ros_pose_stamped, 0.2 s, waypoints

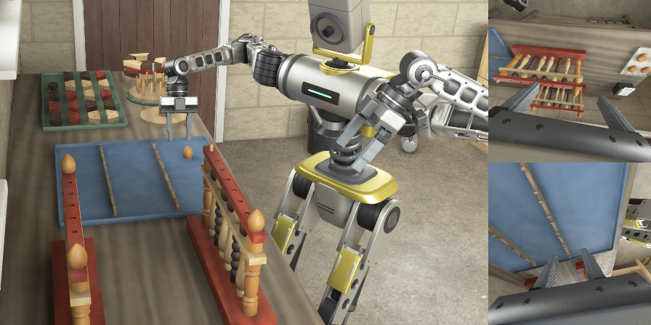R 213 -419 152, 25 36 -90, -83 56 -1, 44. L 367 274 395, 41 -34 -85, 64 77 0, 110. Base. Camera 1392 913 918, -67 -61 -43, -69 72 6
right_pose: {position: {x: 0.2133, y: -0.4192, z: 0.1519}, orientation: {x: -0.457, y: 0.861, z: 0.103, w: 0.199}}
right_gripper: {position: 0.0443}
left_pose: {position: {x: 0.3675, y: 0.2740, z: 0.3955}, orientation: {x: 0.328, y: 0.904, z: -0.093, w: 0.260}}
left_gripper: {position: 0.1100}
base: {forward: 0.0000, left: 0.0000, turn_left: 0.000}

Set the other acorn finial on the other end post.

right_pose: {position: {x: 0.1646, y: -0.4598, z: 0.1284}, orientation: {x: -0.470, y: 0.857, z: 0.097, w: 0.185}}
left_pose: {position: {x: 0.3675, y: 0.2741, z: 0.3947}, orientation: {x: 0.328, y: 0.904, z: -0.093, w: 0.260}}
base: {forward: -0.0002, left: 0.0000, turn_left: 0.000}
